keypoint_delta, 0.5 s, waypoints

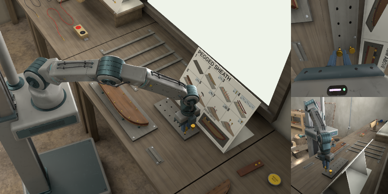R 176 1325 977, 0 100 0, 83 0 55, 19. Base. Camera 2190, -1 75 66, 100 1 0

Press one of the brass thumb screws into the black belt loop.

R439456557514499510482499489 B500500500
